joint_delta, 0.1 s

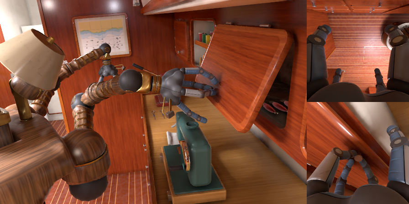R joints -59 101 37 143 102 61 30, 493 -458 1350, 69 -69 -22, 71 70 0, 18, tips 0 -18 177, 115 0 177, -1 19 178, -33 0 182. L joints 48 111 -81 59 104 -108 104, 780 468 1148, 0 0 -100, 0 -100 0, 195, tips 0 110 179, 110 0 179, 0 -110 179, -110 0 179. Torso joints 153. Camera -249 -853 1618, 70 63 -34, 65 -76 -8

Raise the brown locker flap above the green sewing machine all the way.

R499498500503503500499485t500525483i500500500m502464474r508500498
